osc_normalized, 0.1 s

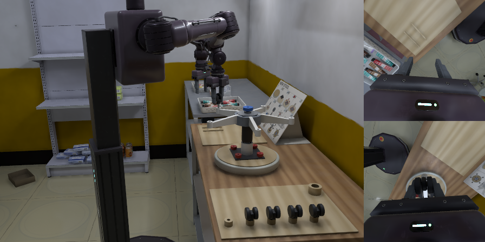R 466 111 269, 0 0 -100, 95 30 0, 37. L 520 418 252, 0 0 -100, -93 -37 0, 59. Base. Camera -298 -1377 693, 34 89 -30, 93 -37 -3

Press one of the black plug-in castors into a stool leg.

[0.000, 0.000, 0.000, 0.000, 0.000, 0.000, 0.50, 0.000, 0.000, 0.000, 0.000, 0.000, 0.000, -0.07, 0.000, 0.000, 0.000]
